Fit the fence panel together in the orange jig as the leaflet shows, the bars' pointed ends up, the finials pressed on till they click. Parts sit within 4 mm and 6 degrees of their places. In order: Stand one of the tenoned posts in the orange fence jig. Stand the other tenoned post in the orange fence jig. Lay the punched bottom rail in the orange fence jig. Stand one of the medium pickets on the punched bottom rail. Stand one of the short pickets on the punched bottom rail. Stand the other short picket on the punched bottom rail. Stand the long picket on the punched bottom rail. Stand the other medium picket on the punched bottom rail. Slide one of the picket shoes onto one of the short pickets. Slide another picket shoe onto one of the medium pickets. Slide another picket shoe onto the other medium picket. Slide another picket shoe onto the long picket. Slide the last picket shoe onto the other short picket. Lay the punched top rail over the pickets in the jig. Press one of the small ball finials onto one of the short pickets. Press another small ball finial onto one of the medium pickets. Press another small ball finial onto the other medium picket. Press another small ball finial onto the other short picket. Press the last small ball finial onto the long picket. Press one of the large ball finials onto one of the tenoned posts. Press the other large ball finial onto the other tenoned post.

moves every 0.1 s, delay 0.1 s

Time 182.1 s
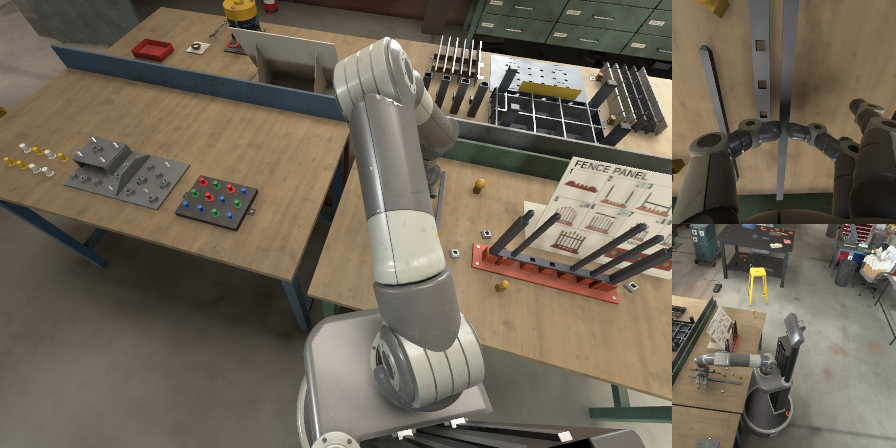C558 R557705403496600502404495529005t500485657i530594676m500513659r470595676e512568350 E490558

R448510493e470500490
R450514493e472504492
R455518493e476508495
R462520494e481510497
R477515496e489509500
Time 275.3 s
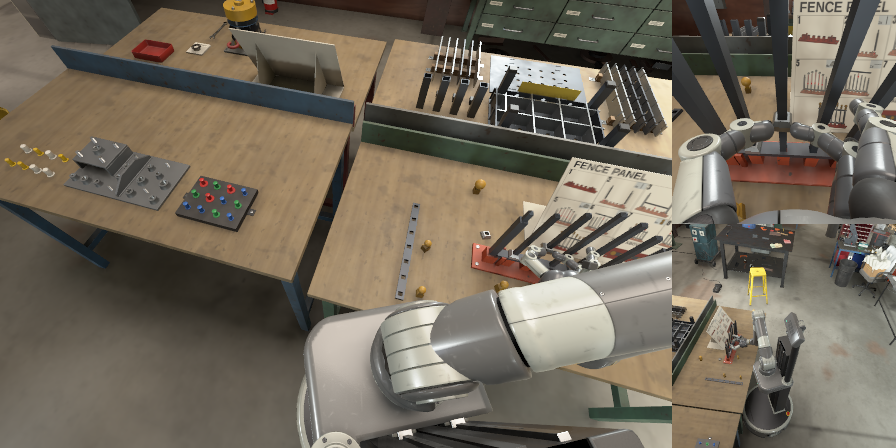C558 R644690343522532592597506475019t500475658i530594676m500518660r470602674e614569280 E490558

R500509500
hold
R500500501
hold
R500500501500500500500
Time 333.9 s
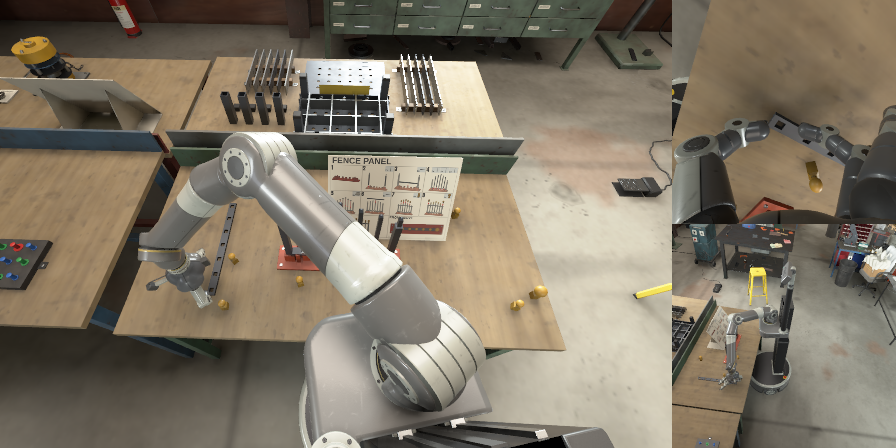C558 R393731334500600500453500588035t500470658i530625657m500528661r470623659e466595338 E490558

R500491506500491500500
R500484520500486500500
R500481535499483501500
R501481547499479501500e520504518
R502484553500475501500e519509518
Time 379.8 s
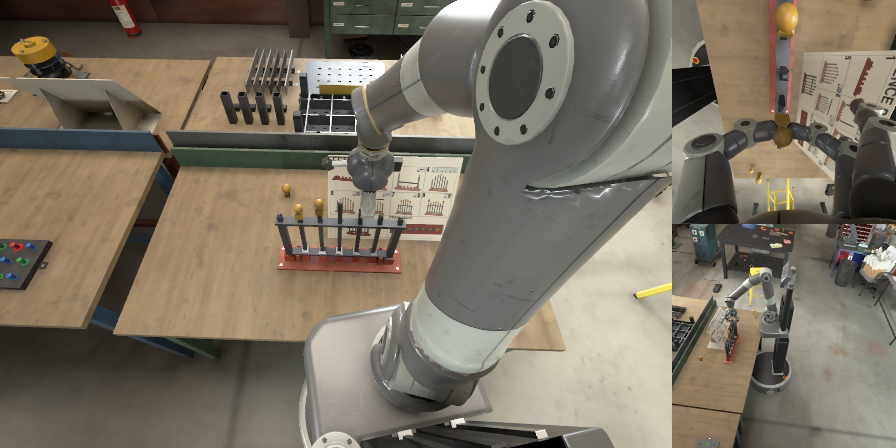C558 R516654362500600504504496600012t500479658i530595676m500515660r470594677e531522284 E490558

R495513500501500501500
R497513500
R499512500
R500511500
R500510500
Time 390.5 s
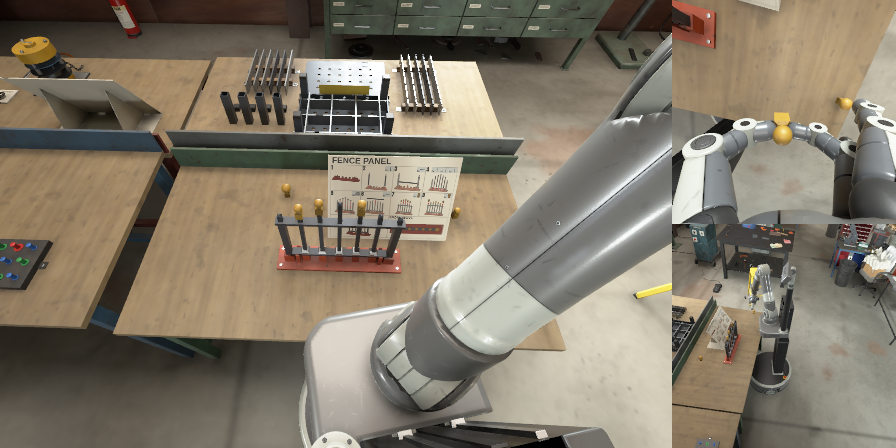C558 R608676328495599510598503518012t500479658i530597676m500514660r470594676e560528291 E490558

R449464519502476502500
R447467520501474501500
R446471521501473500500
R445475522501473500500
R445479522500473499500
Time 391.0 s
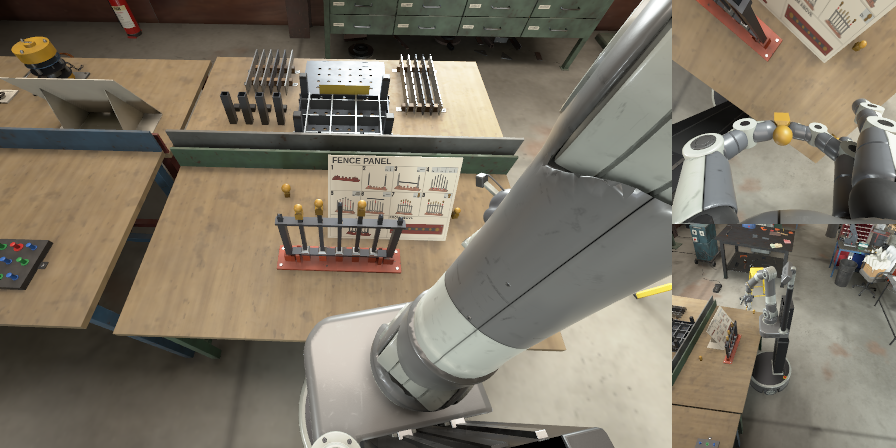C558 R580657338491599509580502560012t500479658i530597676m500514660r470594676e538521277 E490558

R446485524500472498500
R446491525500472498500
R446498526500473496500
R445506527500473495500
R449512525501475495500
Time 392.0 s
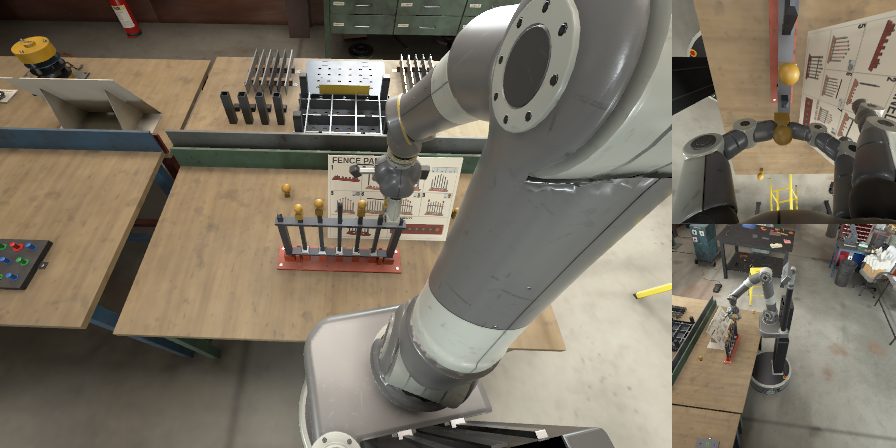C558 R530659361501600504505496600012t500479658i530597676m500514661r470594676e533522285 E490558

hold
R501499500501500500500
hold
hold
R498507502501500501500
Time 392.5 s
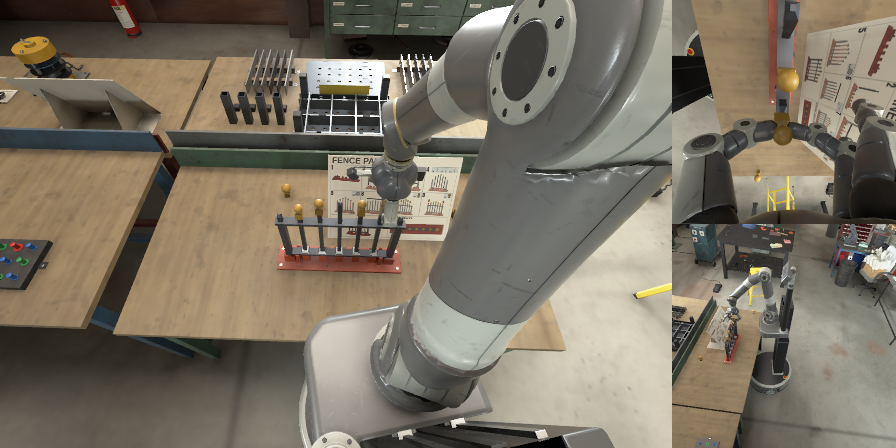C558 R530660361500600504504496600012t500479658i530597676m500514661r470594676e534523287 E490558

R497515503503500501500
R498517502
R499515500
R499513500
R500512500
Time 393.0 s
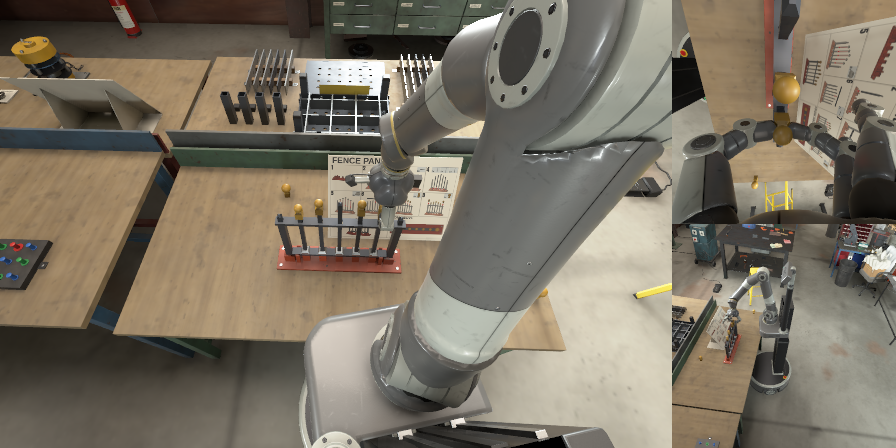C558 R529666362500600507504493600012t500479658i530597676m500514661r470594676e535524292 E490558

R500507500
R500503499500500501500
hold
hold
Rt500512494m500480488
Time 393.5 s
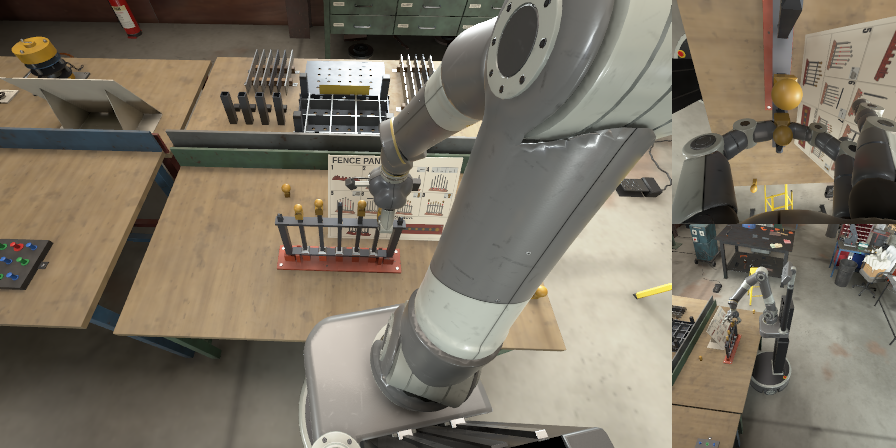C558 R529669362499600507504493600012t500479658i530597676m500514660r470594676e536524294 E490558

Rt500504498m500493496
R500502499t500499500m500501500
Rt500498500m500502500
Rt500496500m500503500
Rt500495500m500504500
Rt500487501i500513492m500515500r500514493
R500500500t500489501i500516490m500513500r500517491
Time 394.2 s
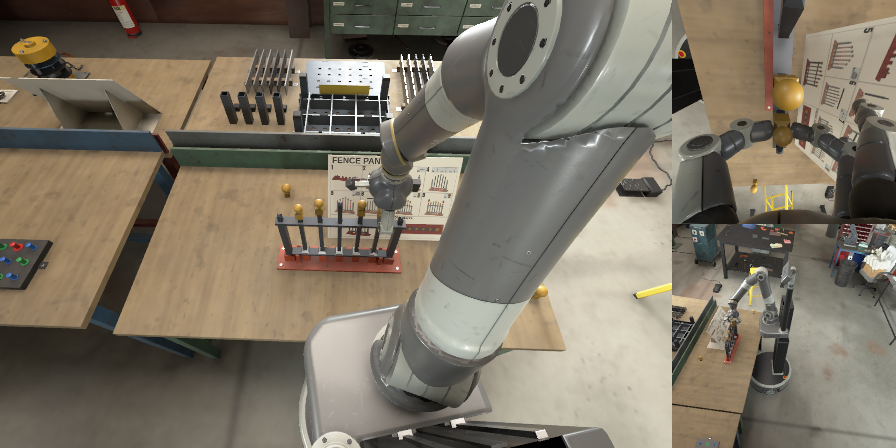C558 R529669362499600507504493600021t500474658i530598676m500518660r470594676e536524294 E490558

Rt500495500i500516490m500509500r500521488
R500495500500501500500t500501500i500515489r500515490
R500487500500503500500t500502500i500512491r500512491
R503476498499506500500i500509493r500509493
R509464497498509500500i500505496
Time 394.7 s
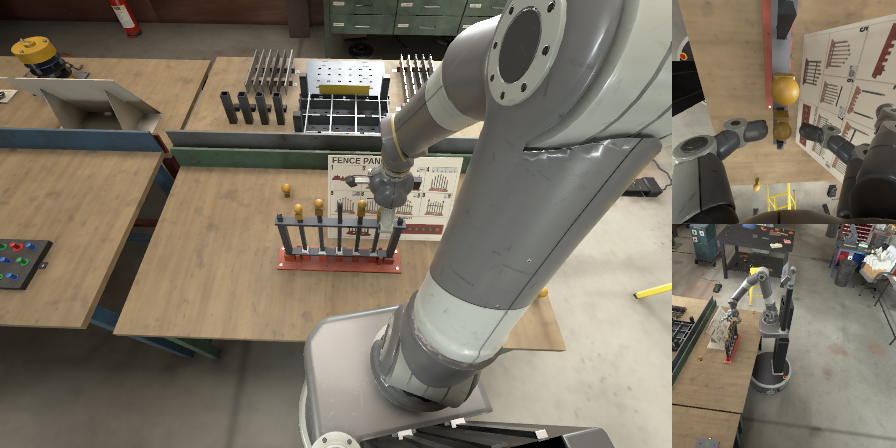C558 R529665362499600507507493599038t500468658i530621660m500529660r470619661e535524292 E490558

R521460493498514500500i500502498
R537464486497520500500r500501499
R550475481496523500500
R557488480496523500500
R561499480496524500500
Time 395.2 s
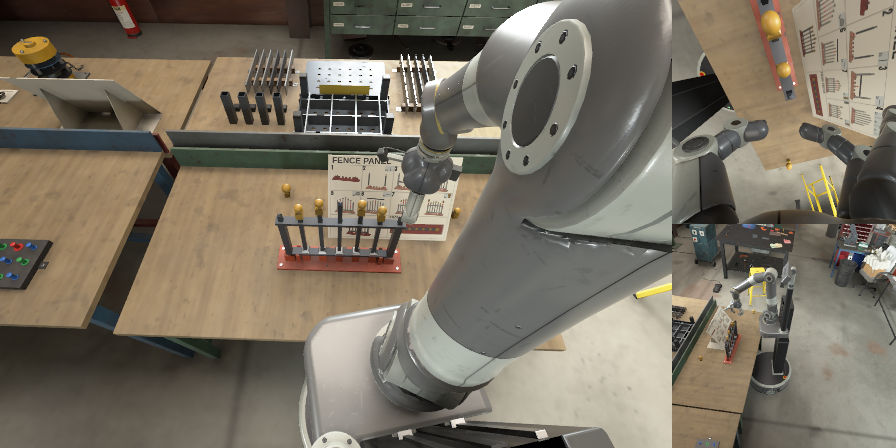C558 R547648355500600503540497592038t500468658i530624657m500529660r470624657e531521275 E490558

R562505480495525500500
R561508481495525500500
R559510485495526499500
R556512489495528499500
R551514494496528499500
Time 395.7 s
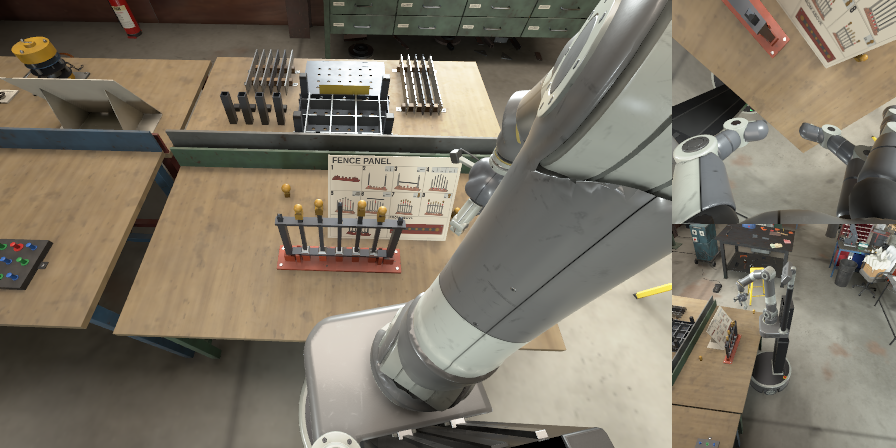C558 R579651345498600495578504563038t500468658i530624657m500529660r470624657e538522280 E490558

R546515498496528499500e530509526
R542516502496528499500
R539518505496527499500
R536519508496527499500
R532519511496528499500
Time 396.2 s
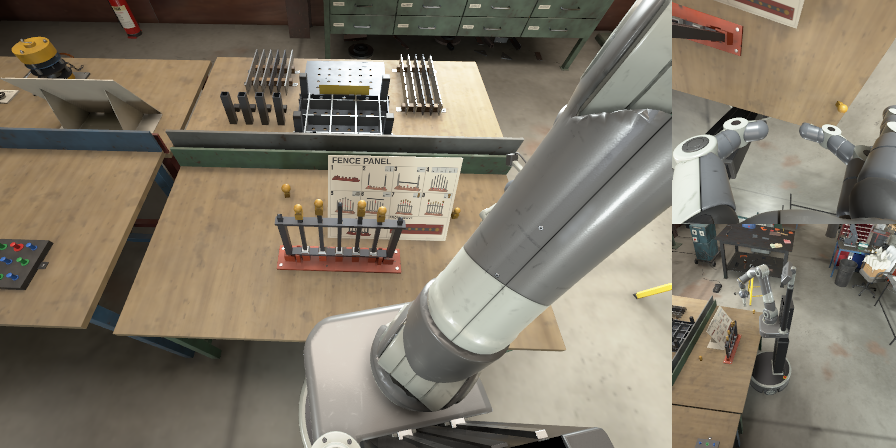C558 R602660346494599489599508514038t500468658i530624657m500529660r470624657e554527295 E490558

R529520513496528500500
R527521516497527500500
R524523520497527499500
R520524523497527499500
R516525526497527499500
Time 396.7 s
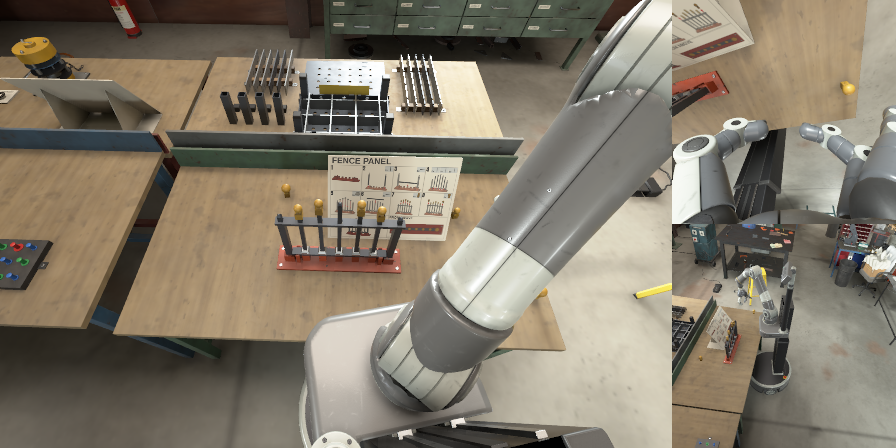C558 R617672355487598486592507460038t500468658i530624657m500529660r470624657e568539312 E490558

R512526531496527499500e517530528
R507528536497527500500e515532529
R500530541497527500500e509534531
R492532547497526499500
R485533551497525499500
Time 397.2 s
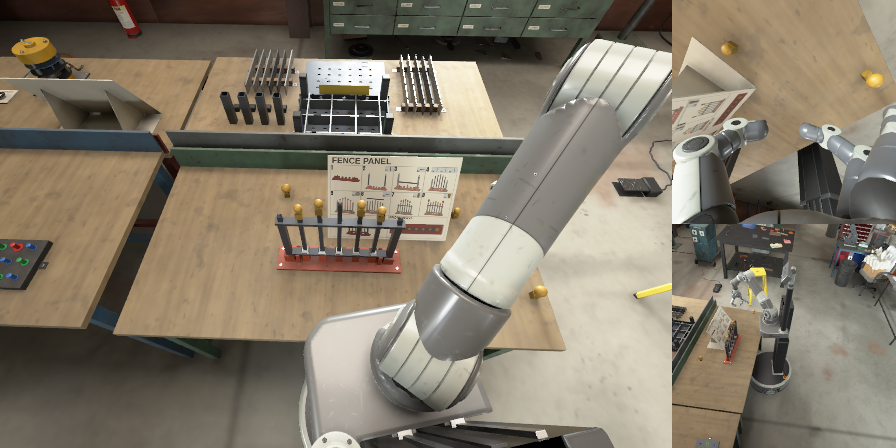C558 R621687374479597487559502419038t500468658i530624657m500529660r470624657e577557329 E490558

R481532552498523499500
R480534549499521499500
R480539545499519500500
R484542536499515500500
R489542524500510499500
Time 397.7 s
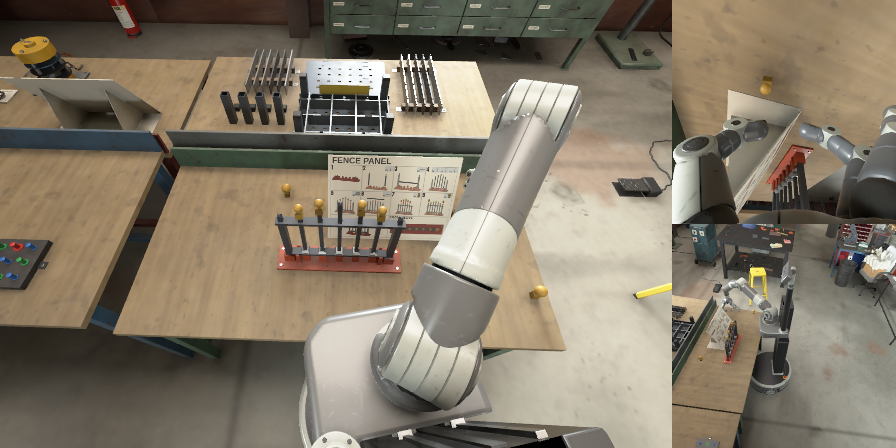C558 R611707400475596491522496402038t500468658i530624657m500529660r470624657e575579346 E490558

R494536513501505499500
R497526505501502500500
R500515502
R500506500
hold
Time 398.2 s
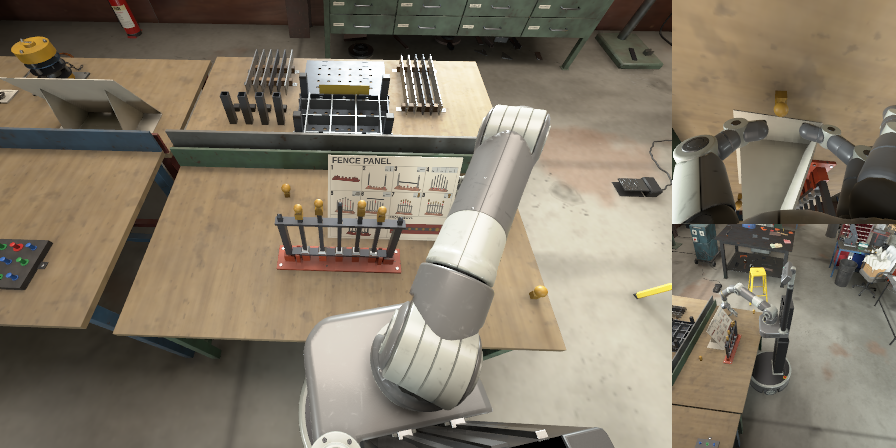C558 R609722406474596492514496401038t500468658i530624657m500529660r470624657e575595352 E490558

hold
hold
R500508500
R500517500501500499500
R500523500e506514501
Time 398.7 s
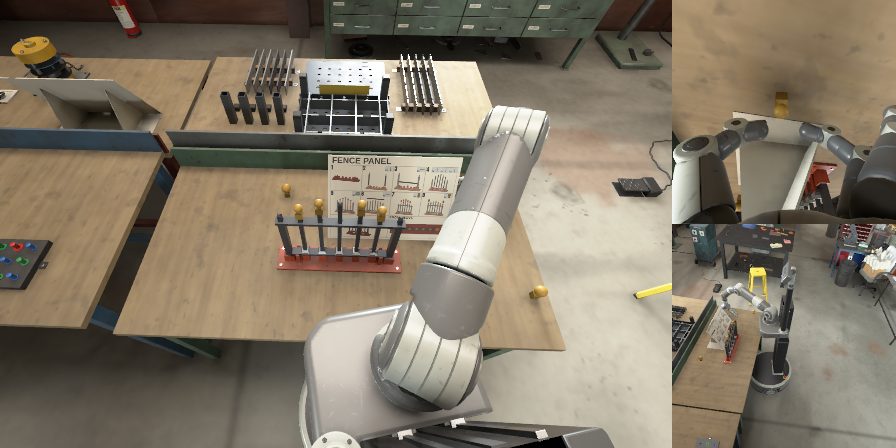C558 R609724406475596493515496401038t500468658i530624657m500529660r470624657e575595352 E490558

R500524501
R501521501
R500517500
R500509500501501500500
hold
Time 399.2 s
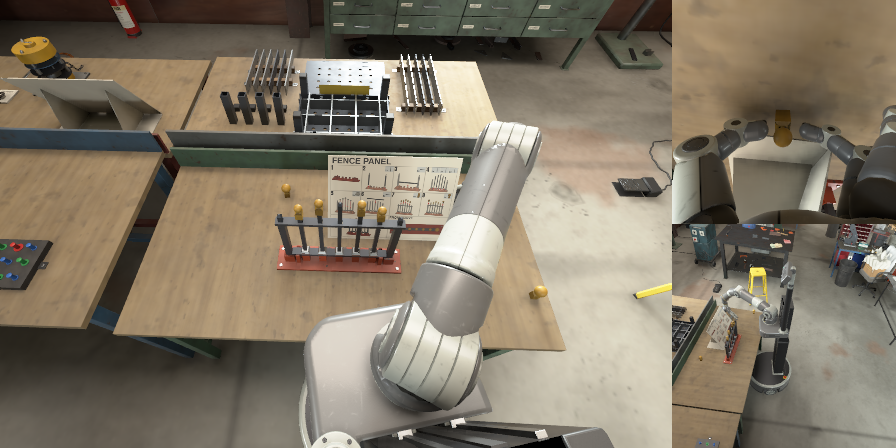C558 R609735406475597493514497401038t500468658i530624657m500529660r470624657e577604353 E490558

hold
hold
Rt500504500m500496500
Rt500505500m500495500
Rt500505500m500495500
Rt500504500m500495500
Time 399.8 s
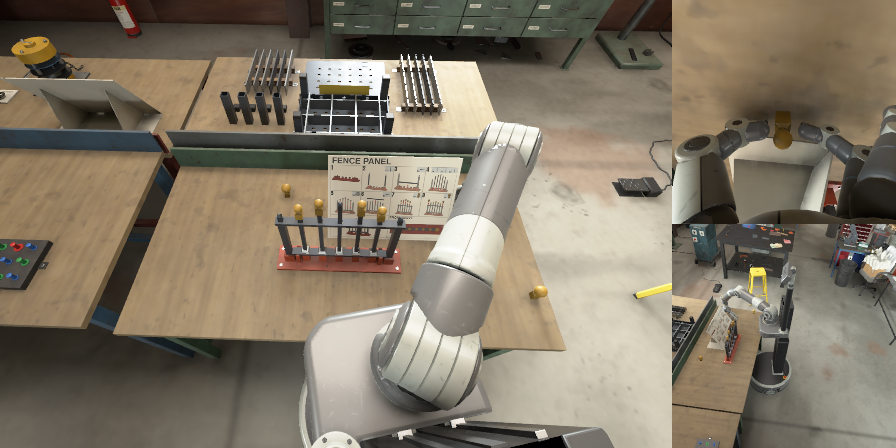C558 R609735406475597494514497401033t500471658i530624657m500527660r470624657e578604353 E490558

Rm500495500
Rt500503500m500495500
Rt500503500m500495500
Rt500504500m500495500
Rt500504499m500495500
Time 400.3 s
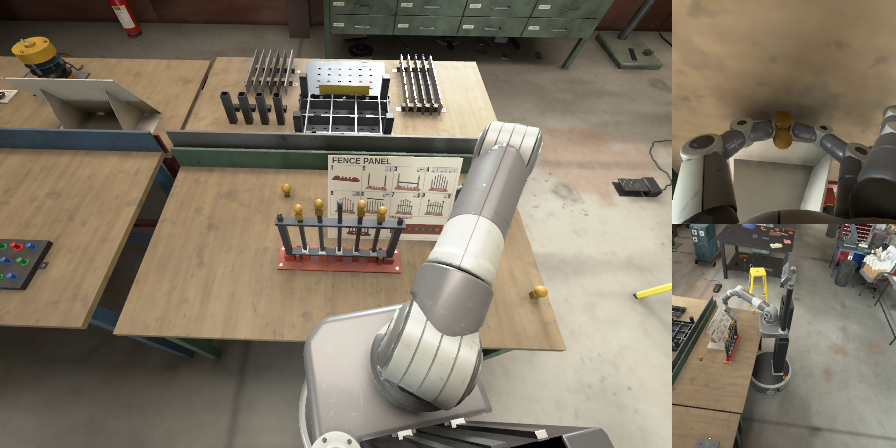C558 R609735406475597494514497401021t500475658i530624657m500520660r470624657e578604353 E490558

Rt500504499m500495500
Rt500501500m500500499
Rt500504497i500497502m500491495r500497502
Rt500510494i500493506m500482490r500493506
Rt500515491i500492506m500476485r500493506
Ri500492506m500478486r500492506
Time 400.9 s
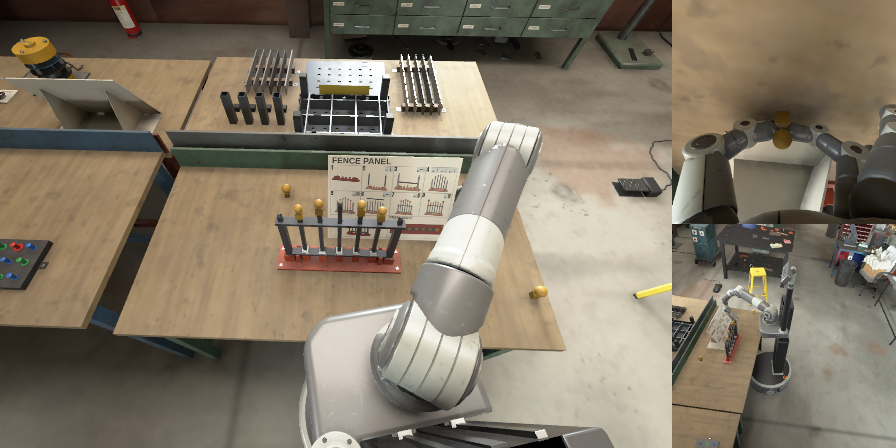C558 R609735406475597494514497401013t500479658i530620660m500515659r470620660e578604353 E490558

Rt500516492i500492506m500476486r500492506
Ri500492505r500492506
Ri500492505r500492505
Rt500515491i500492505m500476485r500492505
R500500500i500492504r500492505
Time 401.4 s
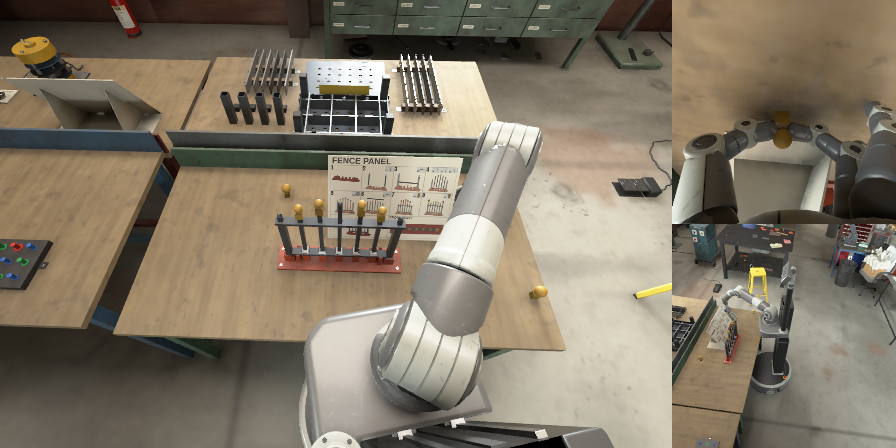C558 R609735406475597494514497401012t500479658i530608669m500515660r470608669e578604353 E490558

R500494500i500493504r500492505
R500485499i500493504r500492504
R499474498
R498466497i500494503
R498455495r500497501
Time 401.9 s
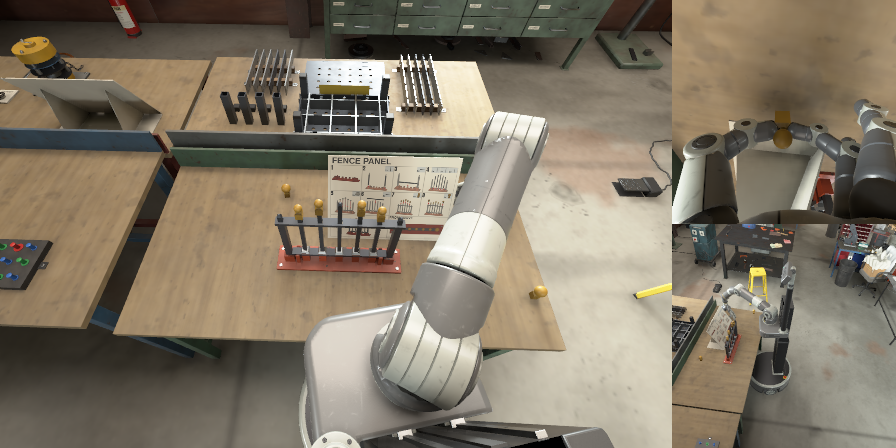C558 R609727405475597494514498401012t500479658i530598674m500515660r470597675e577598352 E490558

R497445492
R496439489
R496437488
R496437488e489456480
R495437488e489459478
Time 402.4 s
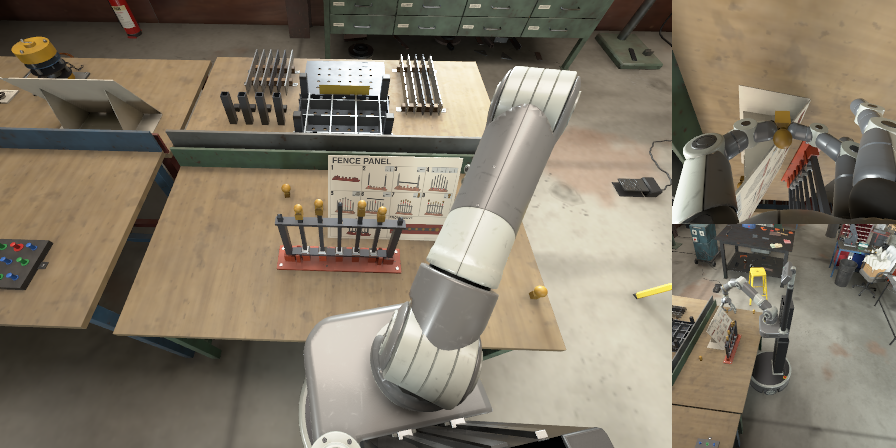C558 R607696400476597495514498401012t500479658i530595676m500515660r470595676e570574346 E490558

R495437487e487462478
R494437487e486465478
R493437487e486467476
R492437487
R490438486
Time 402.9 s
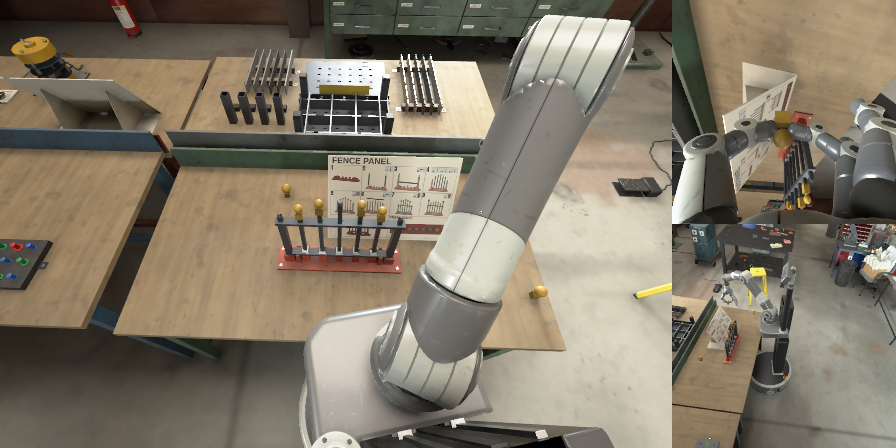C558 R604662393476597495514498401012t500479658i530595676m500515660r470595676e563552332 E490558

R488438486
R485439485
R482440485
R478441484499499501500
R475443482499497501500
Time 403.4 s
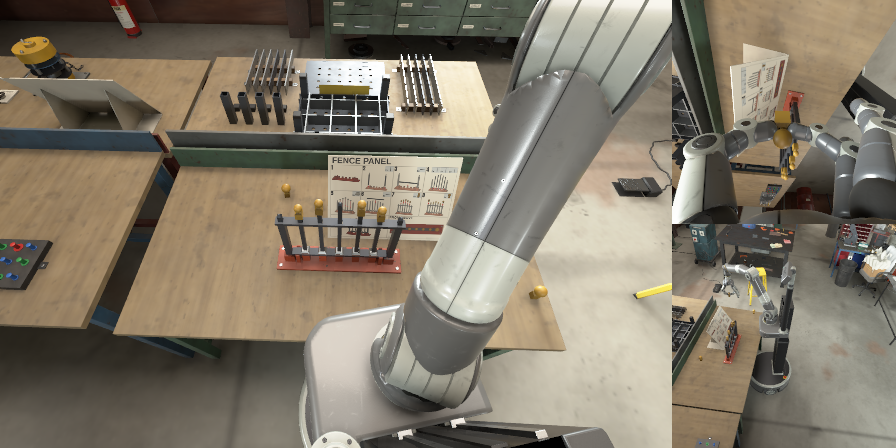C558 R596629385476597495514498401012t500479658i530595676m500515660r470595676e553536317 E490558

R472446480498493501500
R470448479498488500500
R468454478499482500500
R467462477499476501500
R469473480498474501500
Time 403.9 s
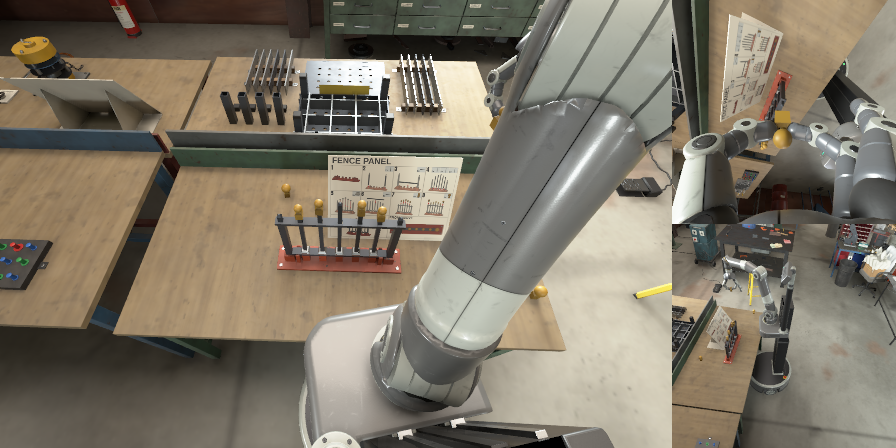C558 R579601373478597490536498407012t500479658i530595676m500515660r470595676e543526299 E490558

R471483485498473500500
R472492488498472500500
R473497490499472501500
R474501491499473501500
R474504492499473500500
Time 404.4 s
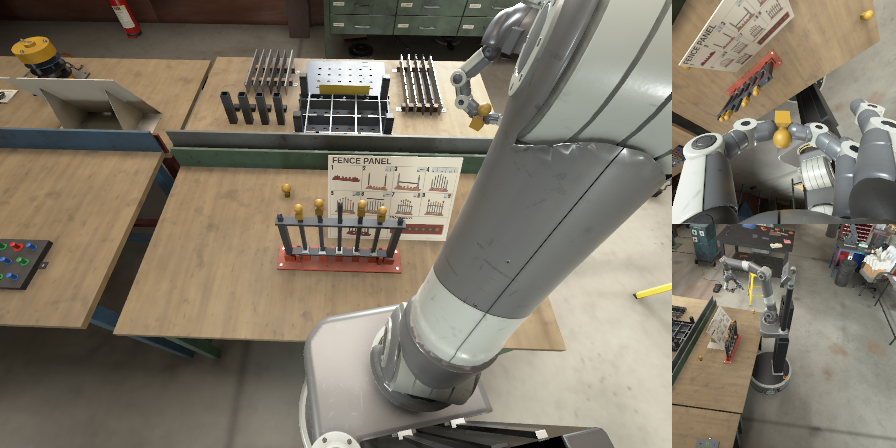C558 R564595365486597479577497436012t500479658i530595676m500515660r470595676e537523289 E490558

R471509494499473500500
R469514495499473500500
R466520496500473500500
R462525496500474500500
R458530497500474500500
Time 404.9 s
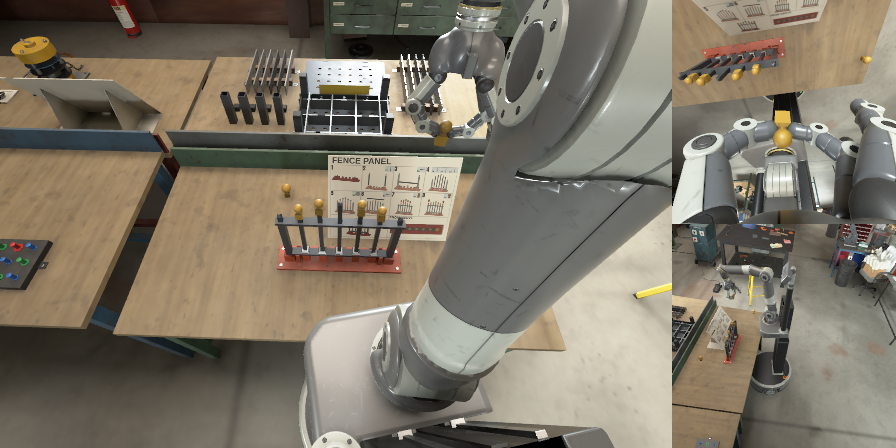C558 R547603362499597475599496484012t500479658i530595676m500515660r470595676e533522284 E490558

R455536499500474500500
R454540500500474500500
R453542500500475500500
R455541501501475500500
R459539501501475501500
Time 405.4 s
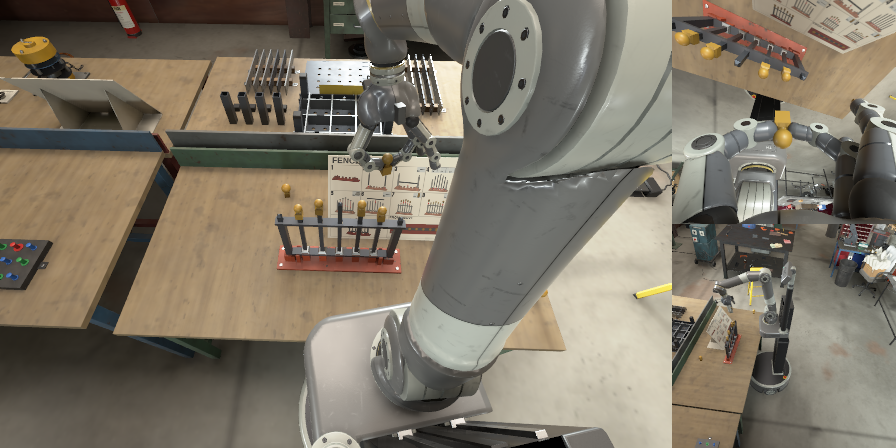C558 R523624362513596476594496533012t500479658i530595676m500515660r470595676e529522286 E490558

R465533500501474501500
R471528500501474501500
R477523500501474501500
R481520501500473500500
R485516500500473500500
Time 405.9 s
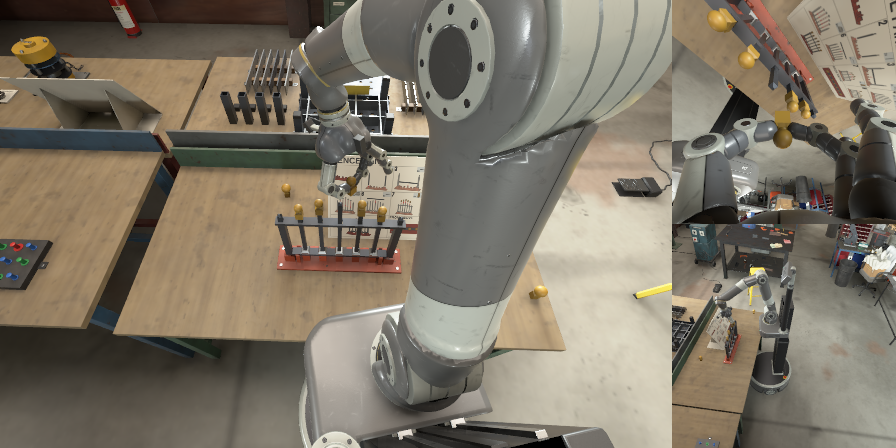C558 R506641362522596485566496575012t500479658i530595676m500515660r470595676e525524293 E490558

R488513500501474501500
R493510499501474501500
R495507499500475500500
R497505499500478500500
R499503500500481500500
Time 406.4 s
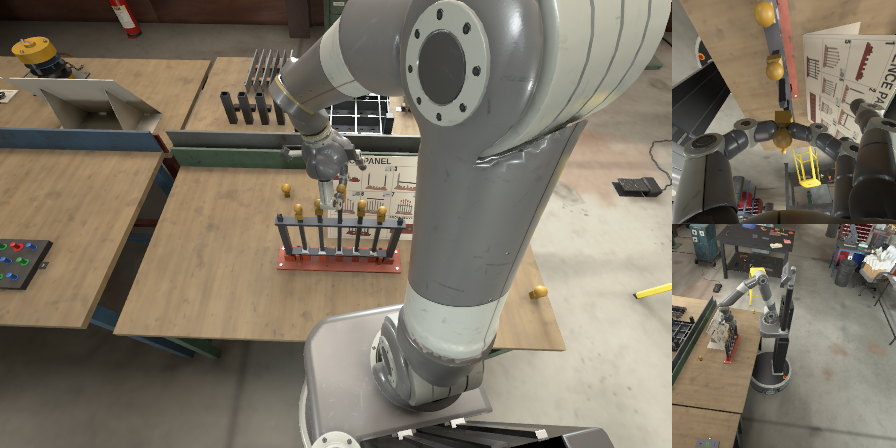C558 R501647363527596498522496597012t500479658i530595676m500515660r470595676e523524294 E490558

R500502499500486500500
R500501500500491500500
R500500500
hold
hold
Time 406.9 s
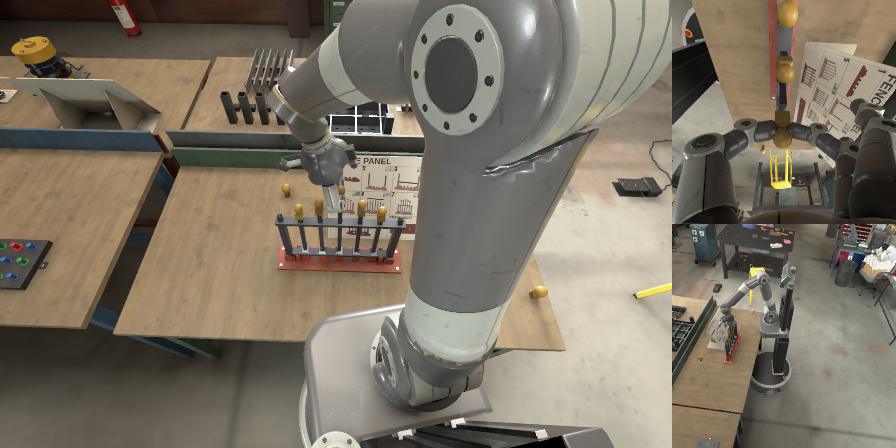C558 R501648362527596503503496600012t500479658i530595676m500515660r470595676e523524291 E490558

hold
R501507501501500502500
R501514502501500503500
R501515501
R500514501500500501500
R500513500
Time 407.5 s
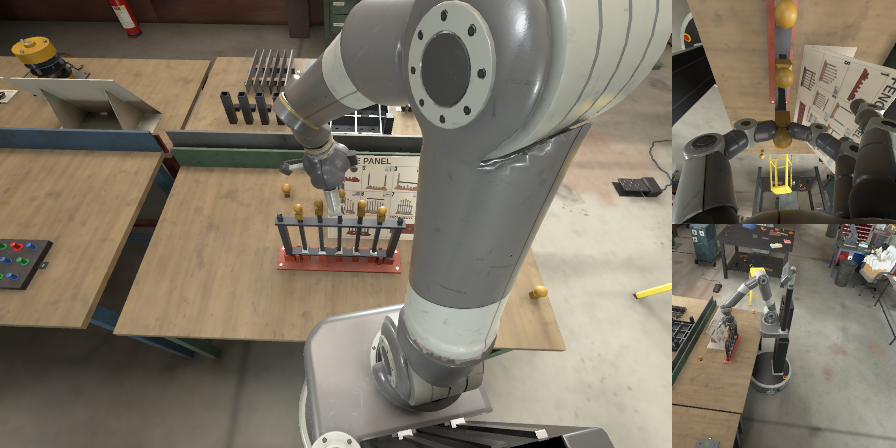C558 R501653363524597503504496600012t500479658i530595676m500515660r470595676e523524293 E490558

R500511499
R500506500e503501505
hold
hold
hold
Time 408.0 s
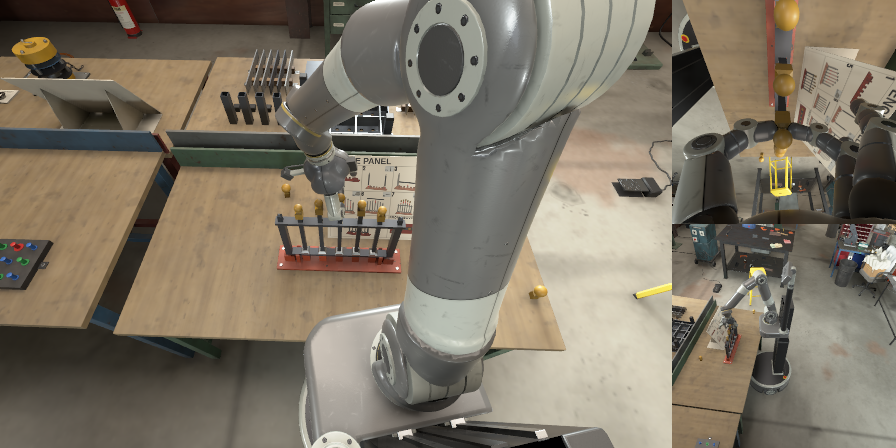C558 R501656363524597504504495600012t500479658i530595676m500515660r470595676e523525297 E490558

Rt500512494m500481489
Rt500504498m500493497
R500503500t500499500m500500501
R500502499t500498500m500502500
Rt500496500m500503500
Rt500495500m500505500
Rt500488501i500514493m500514500r500514493
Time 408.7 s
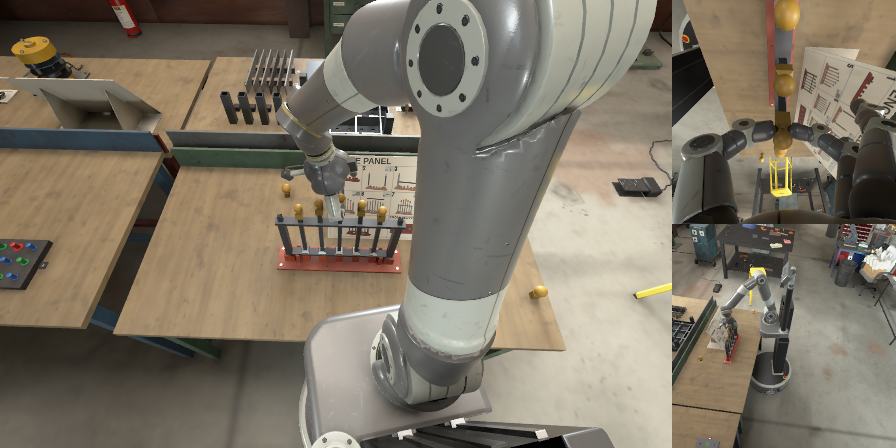C558 R501657363524597503504496600018t500477658i530595676m500518659r470595676e523525296 E490558

Rt500490501i500517491r500520489
Rt500495500i500521488m500508500r500520488
R500495500t500498500i500517488m500503501r500516489
R500488500500499500500t500496500i500512490m500504501r500511491
R500477501500497501500r500507494
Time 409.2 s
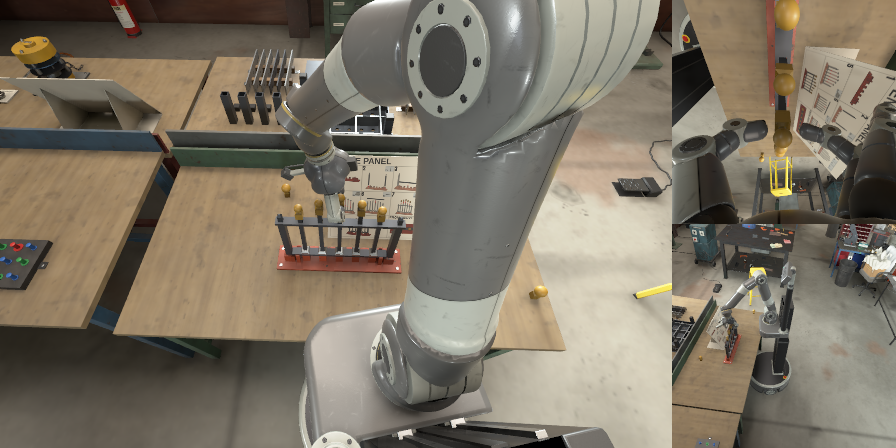C558 R501656363524597503503496600039t500468658i530619662m500530660r470619662e523525296 E490558

R498465502500496501500t500497500i500505496m500503500r500504496
R492462507499491501500
R481467516499484502500
R472485526498479502500i500505496
R467508533498475502500
